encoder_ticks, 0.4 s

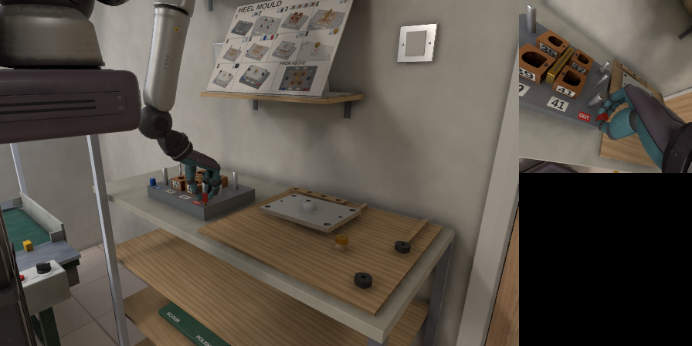R joints -31 69 10 123 36 -54 -2, 369 188 71, 2 -2 -100, 100 2 2, 8, tips 15 34 124, 24 56 125, 6 58 125, -10 43 56, -22 41 51. Torso joints 874. Base. Camera -9 -557 380, 58 76 -29, 80 -60 -1
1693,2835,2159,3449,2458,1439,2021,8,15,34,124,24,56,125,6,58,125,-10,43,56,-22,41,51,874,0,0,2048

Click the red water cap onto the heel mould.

1694,2848,2158,3440,2454,1436,2024,0,16,51,118,22,49,122,6,49,121,-10,43,56,-21,41,51,874,0,0,2048
